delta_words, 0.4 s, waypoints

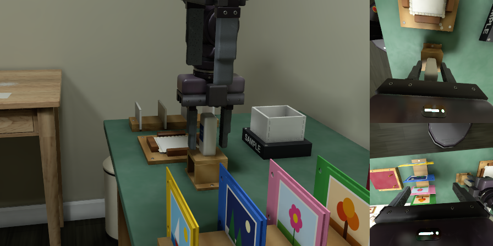R 30 99 544, 0 100 0, -25 0 97, 110. L 49 279 758, -1 100 0, 97 1 24, 48. Base. Camera 355, 1 31 95, 100 -3 0

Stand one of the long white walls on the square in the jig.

R right 0 L right 1 up 86 away 13 tipaway 0 B500500500
